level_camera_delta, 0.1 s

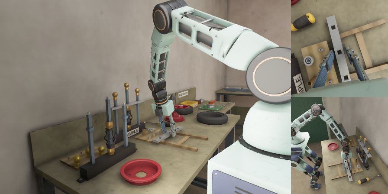R 114 337 962, 22 94 27, 78 -1 -62, 44. Base. Camera 369, 0 15 99, 100 3 0

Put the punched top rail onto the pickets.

R500500500500500500460 B500500500
